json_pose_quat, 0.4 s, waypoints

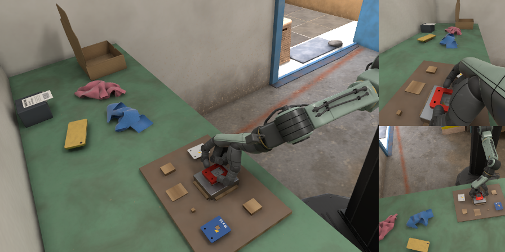R 558 30 52, 56 22 -80, 35 -94 -1, 28, tips 22 23 130, 22 88 131, 8 54 76, -13 52 68. Camera 651 558 657, -7 -78 -62, -98 18 -11
{"arm": {"position": [0.558, 0.030, 0.052], "rotation": [0.060, -0.934, -0.170, -0.308], "gripper": 0.028, "thumb": [0.022, 0.023, 0.130], "index": [0.022, 0.088, 0.131], "middle": [0.008, 0.054, 0.076], "ring": [-0.013, 0.052, 0.068]}}

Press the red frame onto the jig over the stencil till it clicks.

{"arm": {"rotation": [0.059, -0.935, -0.167, -0.309], "gripper": 0.013, "thumb": [0.023, 0.032, 0.128], "index": [0.023, 0.079, 0.128], "ring": [-0.013, 0.051, 0.068]}}
